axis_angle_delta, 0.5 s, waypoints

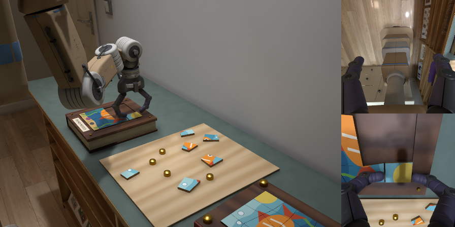R 195 -561 59, 6 -1 -100, -2 -100 1, 46, tips 0 -32 131, 0 31 131. L 282 -31 330, 0 0 -100, 0 -100 0, 126, tips 0 75 146, 0 -74 147. Base. Camera -726 -132 551, 76 -48 -44, -55 -84 -3

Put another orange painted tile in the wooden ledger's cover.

right position: -6.3 -2.6 0.9; rotation: 0.06 0.02 -1.00 21.4; gripper: 3.8; thumb: 0.0 0.4 -0.2; index: 0.0 -0.7 -0.3
left position: 0.0 0.0 0.0
